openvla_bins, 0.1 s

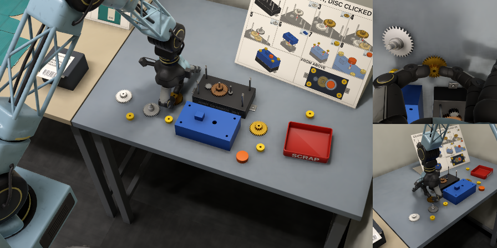R -38 -87 1661, 6 59 80, 39 -76 53, 16, tips 0 -22 157, 30 126 156, 0 18 159, -30 126 155. Base. Camera 1291, -6 -59 -80

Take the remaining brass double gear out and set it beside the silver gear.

128 128 128 128 128 128 26 128 123 130 128 128 128 128 136 132 128 128 128 128 128 128
